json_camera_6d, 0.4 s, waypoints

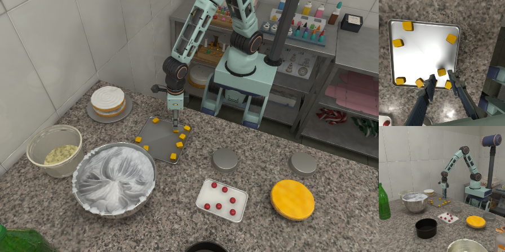R -57 -17 1127, -3 65 76, -1 -76 65, 36. Base. Camera 1784, 3 -65 -76
{"arm": {"position": [-0.057, -0.017, 1.127], "rotation": [-0.999, -0.013, -0.032, -0.011, -0.764, 0.646], "gripper": 0.036}, "base": [0.000, 0.000, 0.000]}

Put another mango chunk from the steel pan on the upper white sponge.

{"arm": {"position": [-0.059, 0.007, 1.154], "rotation": [-0.999, -0.003, -0.042, -0.025, -0.765, 0.643], "gripper": 0.036}, "base": [0.000, 0.000, 0.000]}
